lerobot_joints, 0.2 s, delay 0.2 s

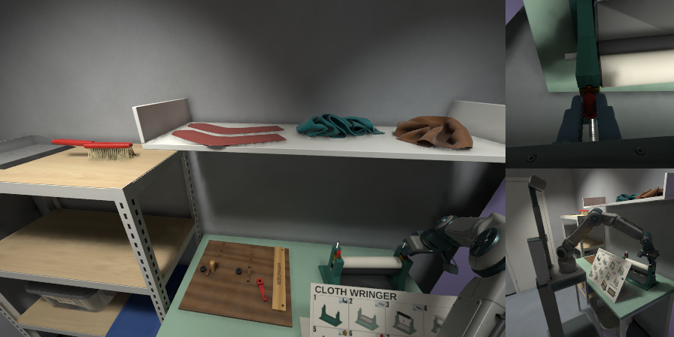R joints 52 43 17 82 10 39 -55, 596 -385 205, 42 4 -91, -10 99 -1, 14. Torso joints 613. Base. Camera 15 160 808, 90 10 -42, 11 -99 0
{"j1.pos": 52.2, "j2.pos": 42.8, "j3.pos": 16.8, "j4.pos": 82.2, "j5.pos": 10.3, "j6.pos": 39.3, "j7.pos": -54.6, "grip.pos": 13, "t1.pos": 613.2, "forward.pos": 0.0, "left.pos": 0.0, "turn_left.pos": 0.0}

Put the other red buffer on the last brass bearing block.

{"j1.pos": 52.3, "j2.pos": 43.3, "j3.pos": 16.8, "j4.pos": 82.4, "j5.pos": 10.3, "j6.pos": 38.6, "j7.pos": -54.8, "grip.pos": 0, "t1.pos": 613.2, "forward.pos": 0.1, "left.pos": 0.0, "turn_left.pos": 0.0}
